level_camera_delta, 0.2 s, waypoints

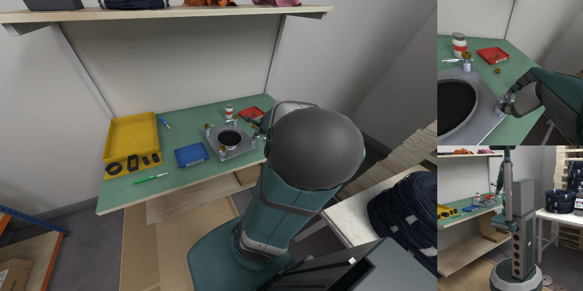R 192 503 560, -27 94 22, 64 0 77, 10, tips 16 29 124, 15 64 125, 7 45 63. Base. Head -26 46. Camera 593, 0 72 70, 100 0 0

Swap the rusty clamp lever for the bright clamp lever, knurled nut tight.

R500515500500500500490t500502500i500498500m500500500 B500500500 E501500
